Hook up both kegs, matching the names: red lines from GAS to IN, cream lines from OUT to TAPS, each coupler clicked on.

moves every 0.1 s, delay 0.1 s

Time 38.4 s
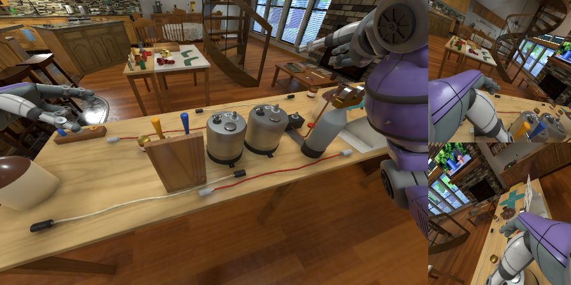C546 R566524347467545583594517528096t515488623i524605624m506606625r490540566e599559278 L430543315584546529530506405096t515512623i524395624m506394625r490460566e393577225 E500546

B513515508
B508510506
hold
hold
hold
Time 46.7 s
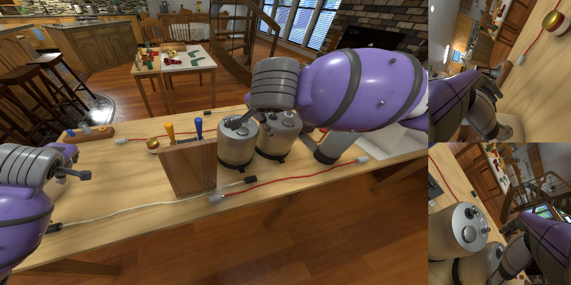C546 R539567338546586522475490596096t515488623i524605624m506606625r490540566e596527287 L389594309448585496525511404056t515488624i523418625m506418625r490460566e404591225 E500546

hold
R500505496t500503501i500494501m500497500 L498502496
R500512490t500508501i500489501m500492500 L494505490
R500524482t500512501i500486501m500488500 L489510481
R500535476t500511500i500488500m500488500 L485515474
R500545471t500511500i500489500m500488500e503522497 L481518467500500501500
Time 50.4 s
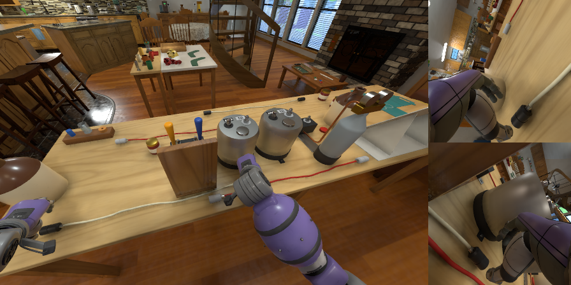C546 R539619323548585521475490596055t515512624i523582625m506582625r490540566e569605237 L372619279447585495525510404056t515488624i523418625m506418625r490460566e417589186 E500546

hold
R500500500
R500502500t500505500i500497500m500497500 L500502500t500496500i500503500m500503500
R500508500500500501500t500506500i500495500m500495500 L499508500501500499500t500494500i500505500m500505500
R501515500500500502500t500506500 L498515499m500505500
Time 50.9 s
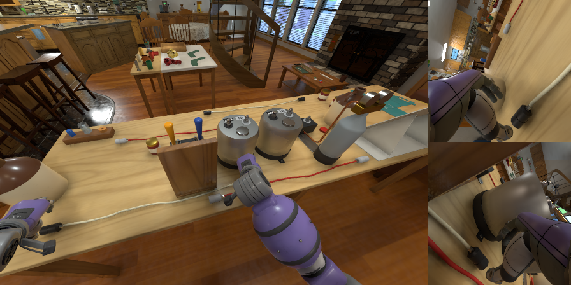C546 R539619323548585522475489596054t515512624i523581625m506582625r490540566e569605237 L372619280447585495525510404055t515488624i523418625m506418625r490460566e417589186 E500546

R501519501t500504500i500495500m500495500 L499519499501501498500t500496500i500505500m500505500
R501519501499500501500t500504500i500495500m500496500 L499519500t500496500i500504500m500505500
R500518500i500495500m500496500 L499517500i500504500m500505500
R500515500t500504500i500495500m500496500 L500515500t500497500i500504500m500505500
R500511500t500504500i500495500m500496500 L500511500t500497500i500504500m500505500
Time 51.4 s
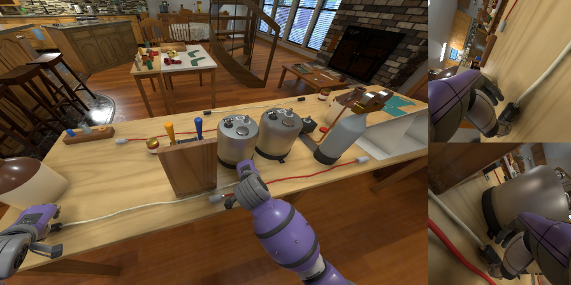C546 R539628323546586521475490596039t515520624i523573625m506574625r490540566e570606234 L371628279449586497525511404039t515480624i523426625m506427625r490460566e420590186 E500546

R500506500i500495500m500496500 L500506500t500497500i500504500m500505500
R500503500t500504500i500495500m500496500 Lt500497500i500503500m500505500
Rt500504500i500495500m500496500 L500501500t500497500i500503500m500505500
Rt499504500i500495500m500496500 Lt500497500i500503500m500505500
Rt499504500i500495500m500496500 Lt499496500i500503500m500505500
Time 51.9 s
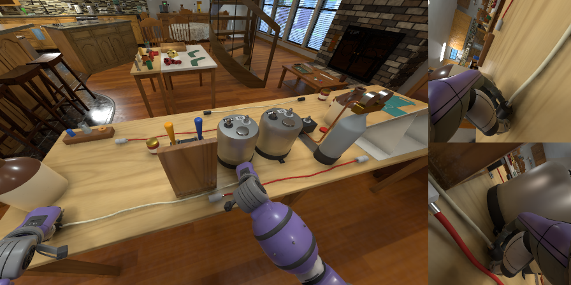C546 R539632323546586521475490596027t516525624i523565625m506568625r490540566e570606233 L371631279449586497525511404029t516476624i523431625m506434625r490460566e421591186 E500546

Rt500499500i500499500m500496500 Li500503500m500505500
Rm500495500 Lt500501500i500503500m500500499
Rt501506499i500496499m500499500 Li500503500
Rt501515497i499493498m500498499r500500498 Lt500501500i500503500m500499499
Rt501521494i499491497m500496497r500500497 Li500503500
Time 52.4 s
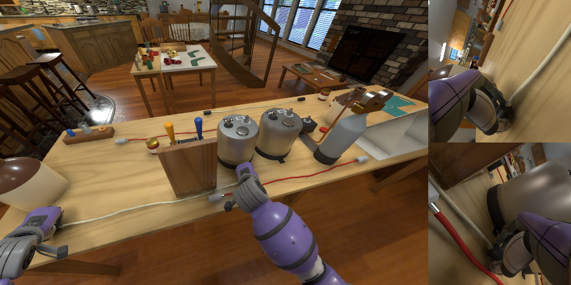C546 R539632323546586521475490596024t515524625i524563626m506563626r490540566e570606233 L371632279449586497525511404025t515476624i523436625m506436625r490460566e421591186 E500546

Ri499490497m500493497 Li500504500
R500499500t501518495i499489497m500492497r500500497 L500499500t500498500i500499500
R500494499i498489497r500500497 L501494500t500491498i500502499m500503499r500500499
R499487499 L501488499t501484496i499504498m500506498r500500497
R498476498t502518495r500500497 L502477499t501482495i499508497m500508497
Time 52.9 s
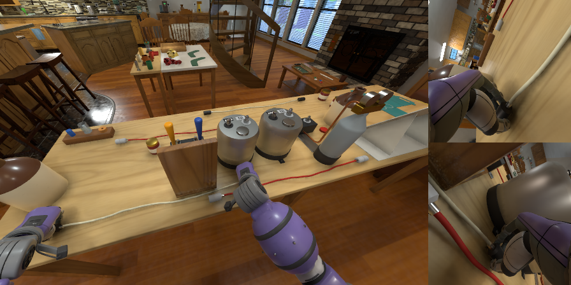C546 R539631323546586521475490596021t515528624i524563626m506564625r490540562e570606233 L371631279449586497525511404024t515475624i524437625m506436625r490460566e421591186 E500546

R498466497 L504467499t501484496r500500497
R498459496500500502500 L505458499500500498500i499509497r500500497
R498458496499500504500r500501498 L508457499501501495500i499508498r500500497
R499463497498499509500e498497516 L513462501502502489500r500500497
R501469498496498514500 L518468504503504482500r500500497
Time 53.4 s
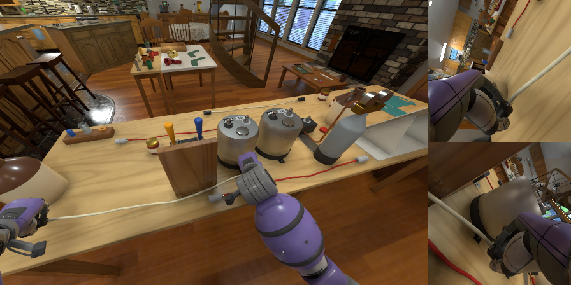C546 R538613321543588521475489596021t515528624i524563626m506564625r490541558e567606238 L374613279452588498524511404021t515473624i524438625m506437625r490460561e415586184 E500546

R503476498494497519500r500501499 L522474507504506475500
R504480498494496523500 L524480508505507472500r500499497
R505482498493496526500 L525482508505508470500
R505483498493496527500r500501499 L525484508505508470500
R504483499493496527500e503498505 L525485509505507470500t502484496r500499499e496505513
